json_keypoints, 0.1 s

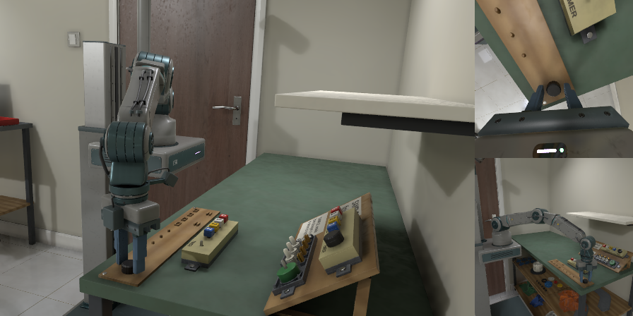R 357 -638 825, 1 0 -100, 93 -37 1, 40. Base. Camera 710 -1198 1164, -27 94 -20, 96 28 6
{"arm": {"points": [356.5, -637.9, 944.7, 329.5, -626.9, 824.5, 385.3, -648.9, 824.9]}, "base": [0.0, 0.0, 0.000]}

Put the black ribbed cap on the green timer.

{"arm": {"points": [357.4, -637.3, 944.5, 340.2, -631.0, 824.5, 374.9, -644.7, 824.6]}}
